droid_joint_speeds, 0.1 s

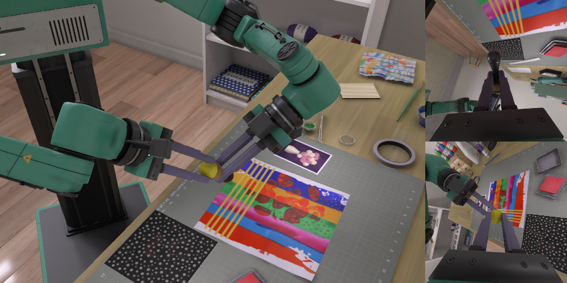R joints 73 9 -86 61 -64 48 3, 470 202 176, -3 77 -64, 50 -54 -68, 23. L joints 22 55 -12 91 110 -91 -54, 453 235 140, 1 -80 -60, 94 22 -28, 12. Torso joints 716. Camera 957 21 679, -71 29 -65, 38 93 0

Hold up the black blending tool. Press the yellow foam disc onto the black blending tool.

[-0.05, -0.07, -0.03, -0.05, -0.02, -0.06, -0.02, 0.71, 0.00, 0.00, 0.00, -0.02, 0.00, -0.01, -0.01, 1.00, 0.000]
